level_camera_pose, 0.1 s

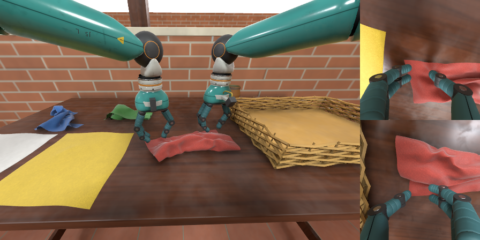R 117 226 370, -2 100 0, -97 -2 -26, 35, tips 0 -27 145, 12 25 146, -12 26 146. L -78 227 315, -2 100 0, 97 2 26, 35, tips 0 27 146, 12 -25 146, -12 -25 146. Base. Head 0 29. Camera 260, 0 48 88, 100 0 0
R529556342498600500403498474035t500500500i500500500m500500500 L480557329498600500597502526035t500500500i500500500m500500500 B500500500 E500500

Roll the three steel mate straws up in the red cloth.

R529559342498600500403498474035m500499500 L480559329498600500597501526035t500501500i500500501m500500501
